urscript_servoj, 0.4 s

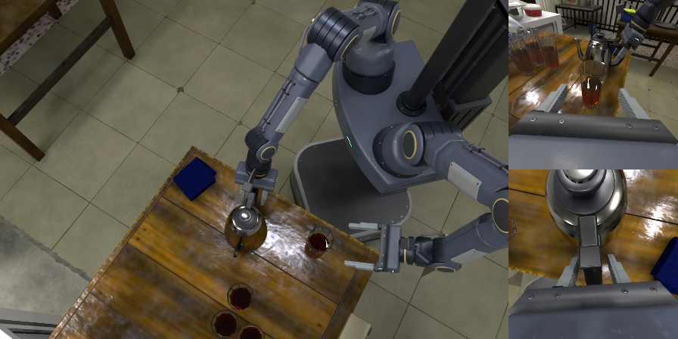R joints -46 70 -22 81 29 27 131, 500 157 824, 17 31 -94, 88 -47 0, 50. L joints 80 27 -3 132 72 67 2, 285 368 904, 84 -39 -38, -42 -91 0, 90. Torso joints 519. Camera 597 536 1968, -10 -38 -92, -97 23 1
servoj([-0.8107, 1.2148, -0.3777, 1.4107, 0.5016, 0.4762, 2.2818]) # right
rq_move(140) # right
servoj([1.3944, 0.4729, -0.0451, 2.2975, 1.2560, 1.1652, 0.0289]) # left
rq_move(45) # left
set_torso([0.519])

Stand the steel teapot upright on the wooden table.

servoj([-0.8594, 1.0752, -0.4236, 1.4951, 0.4812, 0.5432, 2.2928]) # right
